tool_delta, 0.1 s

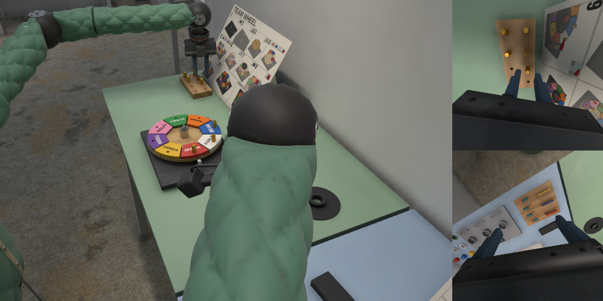R 43 419 316, 0 100 0, -15 0 99, 110. L -97 633 1329, 0 100 0, 99 0 15, 28. Base. Camera 706, 0 60 80, 100 1 0

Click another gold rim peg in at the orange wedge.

R500500500 L500499517 B500500500
